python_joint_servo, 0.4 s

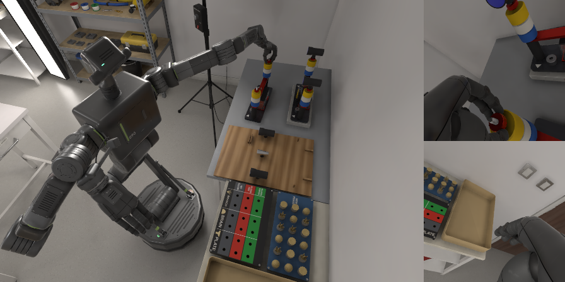R joints 98 64 -48 115 -95 109 -135, 381 -306 450, 0 0 -100, 100 0 0, 96, tips 15 -12 123, 21 106 124, 4 106 125, -13 107 122, -28 104 102. L joints 110 42 103 53 -94 -49 -43, 305 838 229, 0 -1 -100, -51 -86 1, 18, tips 16 -30 124, 24 -64 125, 6 -62 125, -10 -40 62, -21 -40 56. Torso joints 379. Base. Camera 743 -406 1126, -36 50 -79, 84 53 -5
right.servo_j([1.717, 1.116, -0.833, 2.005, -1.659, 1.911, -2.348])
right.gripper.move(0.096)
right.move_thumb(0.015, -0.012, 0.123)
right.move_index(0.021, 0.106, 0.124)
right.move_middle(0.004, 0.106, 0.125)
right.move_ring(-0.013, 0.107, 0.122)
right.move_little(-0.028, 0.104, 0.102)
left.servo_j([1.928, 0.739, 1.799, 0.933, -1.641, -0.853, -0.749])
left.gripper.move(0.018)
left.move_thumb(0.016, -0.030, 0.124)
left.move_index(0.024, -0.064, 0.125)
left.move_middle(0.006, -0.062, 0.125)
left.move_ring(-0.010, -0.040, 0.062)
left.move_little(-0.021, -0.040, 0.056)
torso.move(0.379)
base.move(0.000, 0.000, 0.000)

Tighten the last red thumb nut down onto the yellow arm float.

right.servo_j([1.714, 1.117, -0.834, 2.007, -1.660, 1.908, -2.348])
left.servo_j([1.955, 0.786, 1.818, 0.893, -1.608, -0.903, -0.914])
left.gripper.move(0.016)
left.move_index(0.023, -0.064, 0.125)
left.move_middle(0.006, -0.062, 0.124)
left.move_ring(-0.010, -0.041, 0.061)
left.move_little(-0.021, -0.040, 0.055)
